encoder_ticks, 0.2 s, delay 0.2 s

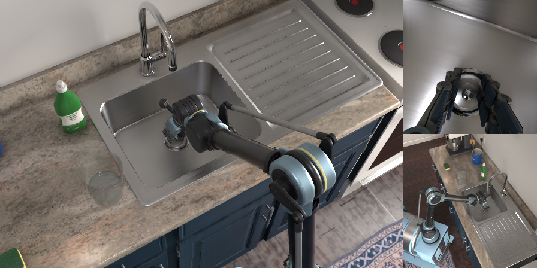R joints -48 17 127 0 70 -2, 717 509 780, 22 25 -94, 76 -65 1, 35. Camera -194 227 2229, 54 11 -84, 24 -97 3
1503,2246,3498,2045,2842,2026,35

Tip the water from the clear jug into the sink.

1500,2232,3477,2036,2834,2047,36
